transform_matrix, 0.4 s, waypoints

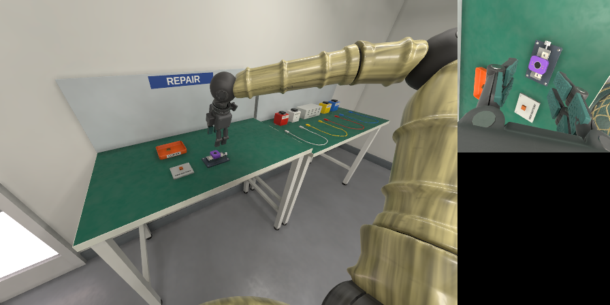R 692 -201 1002, 41 1 -91, -90 -14 -41, 60. Camera 133 -33 1305, 77 -31 -55, -37 -93 0
matrix: 0.130 -0.903 0.409 0.692 -0.990 -0.139 0.008 -0.201 0.049 -0.407 -0.912 1.002; gripper: 0.060

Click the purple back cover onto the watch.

done
